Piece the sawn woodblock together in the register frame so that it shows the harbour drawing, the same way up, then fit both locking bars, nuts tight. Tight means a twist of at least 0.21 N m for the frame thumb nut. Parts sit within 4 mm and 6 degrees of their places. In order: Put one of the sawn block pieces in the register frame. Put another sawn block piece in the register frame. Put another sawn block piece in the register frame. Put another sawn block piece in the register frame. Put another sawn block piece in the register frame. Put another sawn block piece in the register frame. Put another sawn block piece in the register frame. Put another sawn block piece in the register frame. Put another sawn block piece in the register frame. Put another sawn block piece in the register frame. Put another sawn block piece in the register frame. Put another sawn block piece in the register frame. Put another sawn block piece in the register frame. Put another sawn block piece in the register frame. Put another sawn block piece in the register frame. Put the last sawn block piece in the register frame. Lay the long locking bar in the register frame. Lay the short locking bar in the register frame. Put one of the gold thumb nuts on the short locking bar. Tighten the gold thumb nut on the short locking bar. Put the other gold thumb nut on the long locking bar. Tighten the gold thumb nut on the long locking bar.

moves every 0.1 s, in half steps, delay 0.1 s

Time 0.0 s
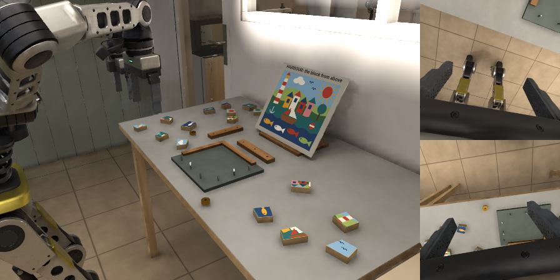C525 R456572454500600500443500582110e424520389 L421589535500600500557500418110e366540581

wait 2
R504500498500504500500
R509500491502510500500
R514498484504518500500
R518498480506524499500e490510483
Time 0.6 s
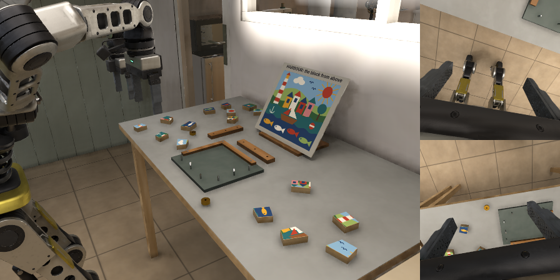C525 R457572452500600501447499585110e424520388 L421589535500600500557500418110e366540581

R522500476506530499500e488510481
R527502469508536499500e486514477
R531504465508542499500
R532506461510548501500
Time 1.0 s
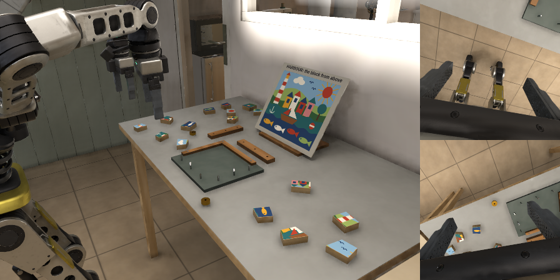C525 R462572447501600506470494595110e422523384 L421589535500600500557500418110e366540581

R534510456512552503500
R535516452513554505500
R535522450513558507500
R535528450513562509500
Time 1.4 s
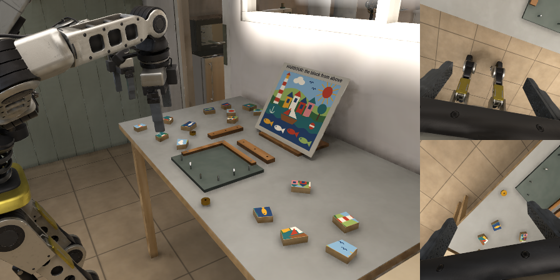C525 R469575437503599515509485598110e419530378 L421589535500600500557500418110e366540581

R533534454513562511500e494540479
R534542456512562515500e500550480
R532548461512562517500e507552485
R529554467510562519500e509554489
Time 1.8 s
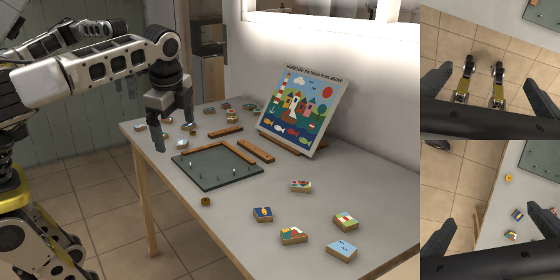C525 R477583427502597524554479582110e418539373 L421589535500600500557500418110e366540581

R528558477508560521500e514552495
R526562483506558521500e516552498
R525564491504556522500e521546504
R524562500502554522500e523540508
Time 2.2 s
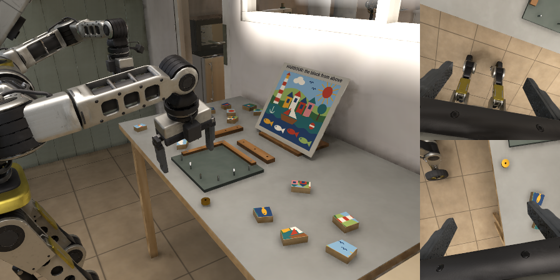C525 R483596422499595530586486548110e420551371 L421589535500600500557500418110e366540581

R524562504498552522500e527538511
R525558509494550521500e532534519
R526552513492546519500
R524548514490544517500
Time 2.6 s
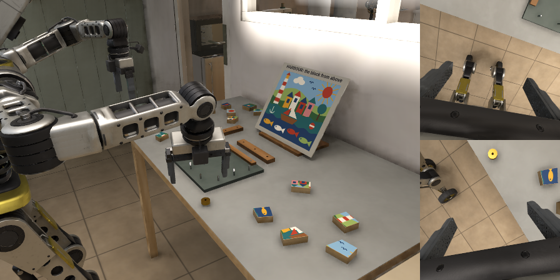C525 R488609424495596529599502512110e426559374 L421589535500600500557500418110e366540581

R524540514489542513500e531520523
R525532511487540511500e529504525 Le500498498
R527526509485538508500e529498525
R531520509481540506500e531492531 Le498500500
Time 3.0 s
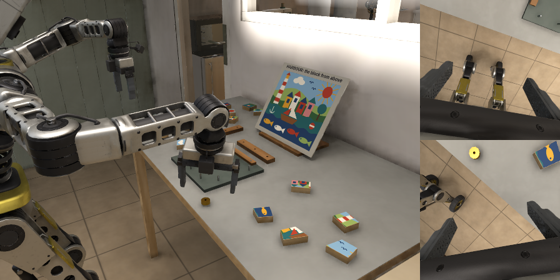C525 R493617426493597524598511484110e432563379 L421589535500600500557500418110e366540581

R529514505482536504500e527492525
R526508499484532502500e521490524 Le500502500
R524504496484528500500e521488524
R524498498486526497500e516486520
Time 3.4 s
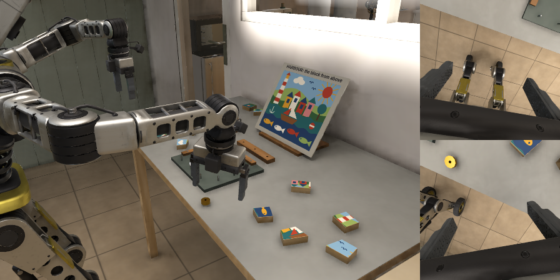C525 R499620427495599512589510456110e438562385 L421589535500600500557500418110e366540581

R522496496488524497500e514486517 Le500496500
R519496492489520495500e512488515
R517494492489516495500e509488513
R514494495492512497500
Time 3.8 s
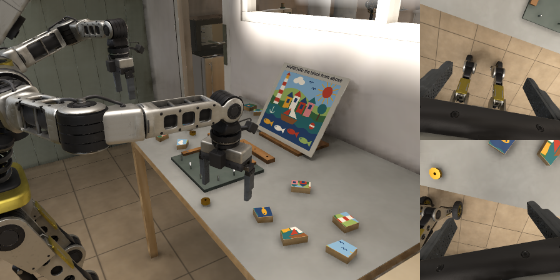C525 R504619426498600504581504442110e441559389 L421589535500600500557500418110e366540581

R512494497494510499500
R506496497496506498500
R502498498
hold
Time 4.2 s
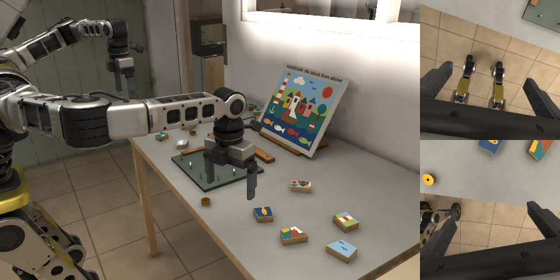C525 R506618425500600500577500436110e443557391 L421589535500600500557500418110e366540581

hold
L496514521500500500460
L493530547500498500460
L488550580500498500467
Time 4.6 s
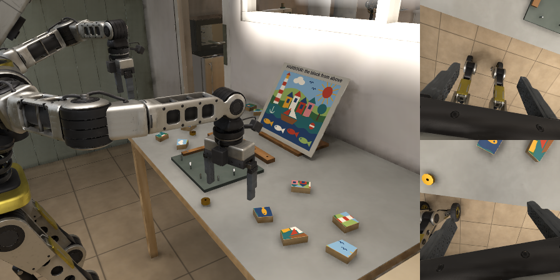C525 R506618425500600500577500436110e443557390 L421591538500600500557500418075e365541582

L486566602500498500500
L483574612500496500500
L484574616500496500500
L484574616500496500500
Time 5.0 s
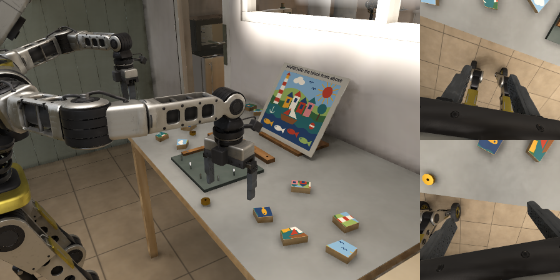C525 R506618425500600500577500437110e443557390 L418605559500600500559500419057e355549591

L484576616e450536525
L482576616502498500500e458530518
L482574616502496500500e465532514
L484574614e477534508
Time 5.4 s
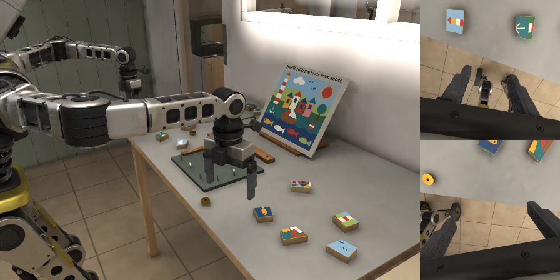C525 R506618425500600500577500437110e443557390 L414621584500600500560500420057e344557597

L485570610500496500500e484530504
L487556586
L492536557
L497518528
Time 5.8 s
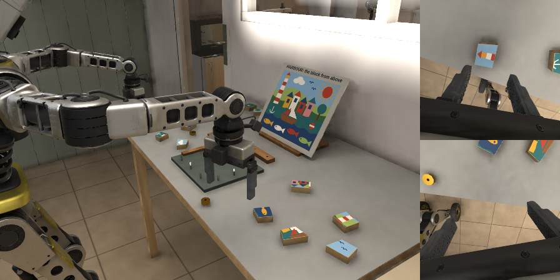C525 R506618425500600500577500437110e443557390 L411635605499600499562500422057e341564598

hold
L502500502
hold
hold
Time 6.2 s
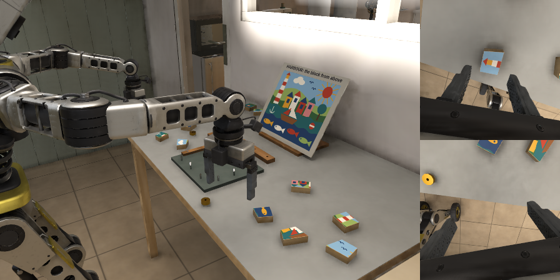C525 R506618425500600500577500437110e443557390 L411636608500600500562500422057e341566598

hold
L502520498
L504542500
L504554500500498500500
L502552500
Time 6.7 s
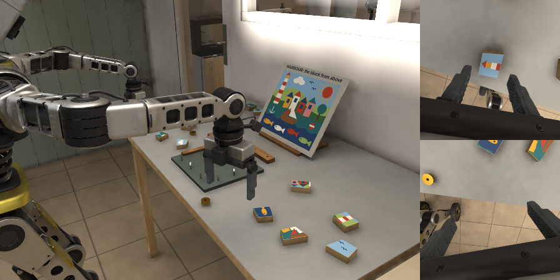C525 R506618425500600500577500437110e443557390 L411640608500600500562500422057e342568597

L500540500
L500524500
L502512500
hold
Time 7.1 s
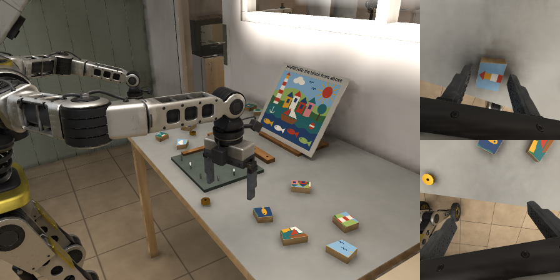C525 R506618425500600500577500437110e443557390 L411649608500600500563500422057e344572596

hold
L500500500502500500478
hold
hold
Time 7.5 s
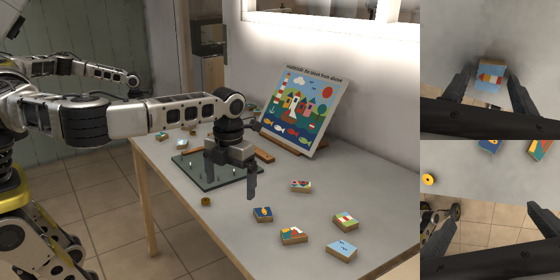C525 R506618425500600500577500437110e443557390 L412650608500600500563500422055e344572596

hold
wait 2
L500484500
L500468500
L500446500e493470507
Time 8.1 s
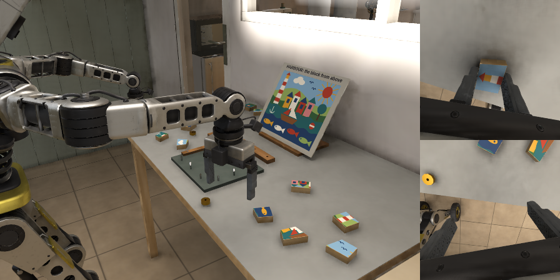C525 R506618425500600500577500437110e443557390 L412649608500600500563501422037e344572596

L498436500e489464507
L498442500
L500460500498500500500
L500480500
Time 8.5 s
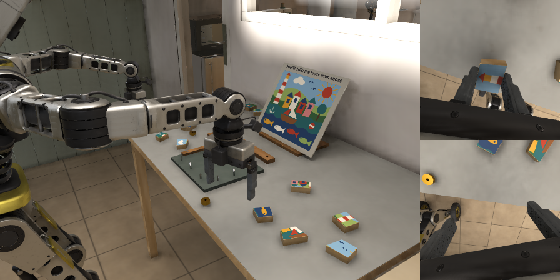C525 R506618425500600500577500437110e443557390 L411637608500600501563500422037e342566597

L500492500
hold
hold
B500500499
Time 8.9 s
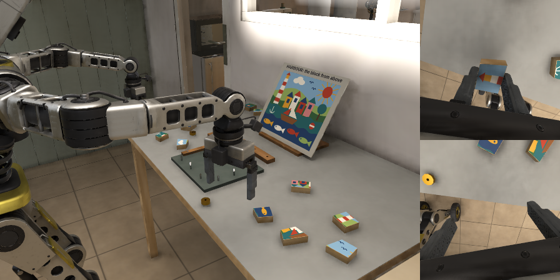C525 R506618425500600500577500437110e443557390 L411634608500600500563500422037e341565598

B502500491
B507500476
R502502498 B512500459
L504502498 B515499446
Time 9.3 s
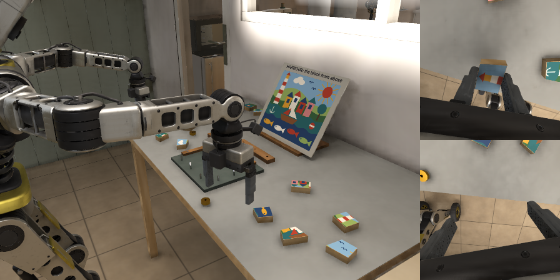C525 R505617418500600500574500433110e441557388 L419634605500600500559500420037e346565598

R500502496 L504500498 B517499437
B519499432
L502500500 B519499432
B518499437
